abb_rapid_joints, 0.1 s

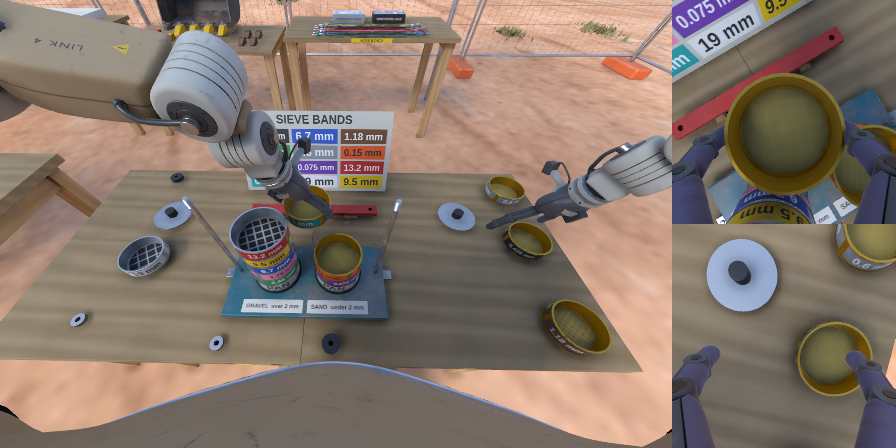R joints 116 64 -125 100 -60 1 -155, 439 -445 103, 29 5 -96, 16 -99 0, 121, tips 0 -69 146, 0 68 147. L joints 112 15 -106 109 -64 -7 -115, 436 73 164, 36 -20 -91, -49 -87 0, 100, tips 0 59 146, 0 -57 147. Torso joints 469. Base. Camera 98 -1 545, 59 1 -80, 2 -100 0
T_ROB_R: MoveAbsJ [115.7,64.4,-124.9,99.6,-59.9,0.8,-155.2], vmax, fine, tool0;
T_ROB_R: g_MoveTo 120.5;
T_ROB_R: Set_thumb [0.0,-69.1,146.0];
T_ROB_R: Set_index [0.0,68.0,146.9];
T_ROB_L: MoveAbsJ [112.2,14.8,-105.7,108.7,-63.5,-6.5,-114.8], vmax, fine, tool0;
T_ROB_L: g_MoveTo 100.1;
T_ROB_L: Set_thumb [0.0,59.3,146.1];
T_ROB_L: Set_index [0.0,-57.4,146.9];
Set_torso [469.1];
Set_base [0.0,0.0,0.0];

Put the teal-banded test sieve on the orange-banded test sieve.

T_ROB_R: MoveAbsJ [113.4,66.9,-125.9,93.4,-58.6,1.0,-158.0], vmax, fine, tool0;
T_ROB_R: g_MoveTo 120.3;
T_ROB_R: Set_thumb [0.0,-69.5,146.0];
T_ROB_R: Set_index [0.0,68.2,147.0];
T_ROB_L: MoveAbsJ [112.8,9.4,-103.0,112.9,-64.7,-7.2,-109.9], vmax, fine, tool0;
T_ROB_L: g_MoveTo 85.2;
T_ROB_L: Set_thumb [0.0,39.3,147.4];
T_ROB_L: Set_index [0.0,-27.2,145.9];
Set_base [0.2,-0.1,0.0];
